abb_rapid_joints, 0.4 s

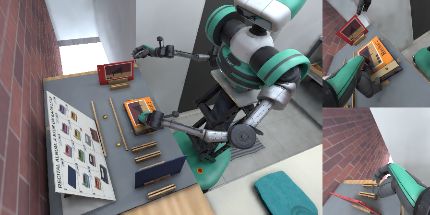R joints -23 12 17 130 -25 -50 120, 431 -434 148, 91 0 -42, 0 -100 -1, 12, tips 14 33 124, 23 61 125, 6 60 125, -10 41 65, -22 39 59. L joints 55 26 -62 74 87 -67 -56, 496 30 42, -4 0 -100, -1 100 0, 9, tips 17 -30 107, 18 -62 108, 6 -45 63, -10 -42 56, -22 -42 51. Torso joints 322. Base. Camera 750 581 868, -33 -59 -74, -92 37 11
T_ROB_R: MoveAbsJ [-22.7,12.5,17.1,129.5,-25.2,-49.8,120.1], vmax, fine, tool0;
T_ROB_R: g_MoveTo 12.2;
T_ROB_R: Set_thumb [14.4,33.1,124.2];
T_ROB_R: Set_index [23.4,60.6,124.8];
T_ROB_R: Set_middle [5.9,60.0,124.6];
T_ROB_R: Set_ring [-10.1,40.6,65.5];
T_ROB_R: Set_little [-21.5,39.2,59.5];
T_ROB_L: MoveAbsJ [55.3,26.1,-62.4,73.7,87.1,-66.9,-56.1], vmax, fine, tool0;
T_ROB_L: g_MoveTo 8.7;
T_ROB_L: Set_thumb [17.5,-30.0,107.0];
T_ROB_L: Set_index [17.9,-62.5,107.9];
T_ROB_L: Set_middle [6.4,-44.8,63.2];
T_ROB_L: Set_ring [-10.4,-41.9,55.8];
T_ROB_L: Set_little [-22.0,-41.8,50.8];
Set_torso [321.9];
Set_base [0.0,0.0,0.0];

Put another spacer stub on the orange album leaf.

T_ROB_R: g_MoveTo 12.3;
T_ROB_R: Set_thumb [14.6,33.5,124.2];
T_ROB_R: Set_index [23.4,59.9,124.9];
T_ROB_R: Set_ring [-10.1,40.7,65.3];
T_ROB_R: Set_little [-21.4,39.3,59.6];
T_ROB_L: g_MoveTo 10.8;
T_ROB_L: Set_thumb [17.7,-27.9,107.1];
T_ROB_L: Set_index [17.9,-63.5,107.9];
T_ROB_L: Set_middle [6.4,-44.9,63.1];
T_ROB_L: Set_ring [-10.4,-41.1,55.8];
T_ROB_L: Set_little [-21.5,-41.8,50.6];
Set_base [0.0,0.1,0.0];
